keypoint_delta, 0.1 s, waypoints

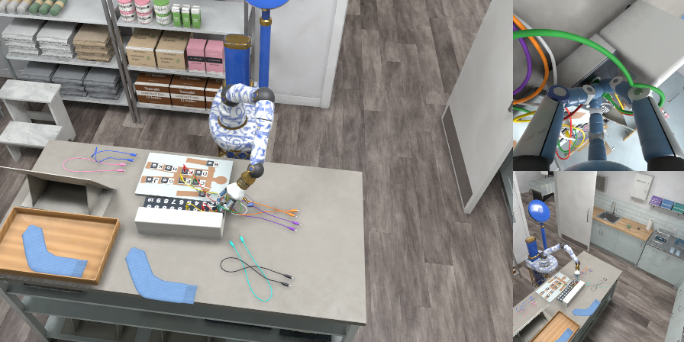R -138 1728 1236, -62 71 -33, -62 -70 -35, 0, tips 0 -1 140, 8 4 145, -11 1 145. Base. Camera 1796, 1 76 65, 100 -1 0

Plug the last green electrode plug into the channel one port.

R500499499518523512481481490t500517487i468482471m534485470 B500500500
